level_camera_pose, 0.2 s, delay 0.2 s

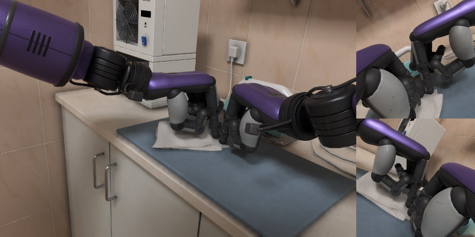R 151 331 712, -25 85 46, -15 -50 85, 0, tips 37 77 141, 30 84 218, 11 76 130, -17 70 116, -39 68 105. L 120 328 744, 52 85 9, -73 50 -47, 0, tips 37 -77 140, 30 -84 218, 10 -76 130, -18 -70 115, -39 -68 104. Camera 1204, 3 37 93, 100 -7 0
R538583428475585546485450585000t500500500i500500500m500500500r500500500l500500500 L530582436552585509427550453000t500500500i500500500m500500500r500500500l500500500

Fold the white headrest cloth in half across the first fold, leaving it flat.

Ri500499500m499500500r500501500 L530582437t500500501
